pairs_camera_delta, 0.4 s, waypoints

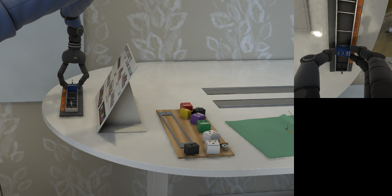R -356 -63 2083, -10 95 30, -98 -5 -18, 38, tips 0 -30 176, 15 30 177, -15 31 177. Base. Camera 1728, 2 -95 -32

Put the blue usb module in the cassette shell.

position x=+0 y=+4 z=+1 rotation rx=-0.1 ry=+0.1 rz=-0.1 grip=-13 thumb thumb_x=+0 thumb_y=+2 thumb_z=+0 index index_x=+0 index_y=-1 index_z=+0 middle middle_x=+0 middle_y=-1 middle_z=+0 | base forward=+0 left=+0 turn_left=+0.0
